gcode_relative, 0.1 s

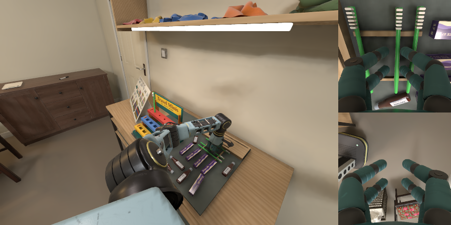R 365 -527 316, 1 -2 -100, 28 -96 2, 24, tips 19 -20 131, 19 20 131, -19 20 131, -19 -20 131. L 506 455 37, 0 0 -100, -94 -34 0, 17, tips 19 17 131, 19 -16 131, -19 -17 131, -19 17 131. Base. Head 70 34. Camera 83 83 647, 28 78 -56, 94 -34 0

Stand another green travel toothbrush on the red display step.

T1 G91 G1 X0.0 Y0.0 Z0.0 A0.0 B0.0 C0.0 S24.1
T2 G91 G1 X0.7 Y0.3 Z-0.1 A0.0 B0.0 C0.0 S17.4
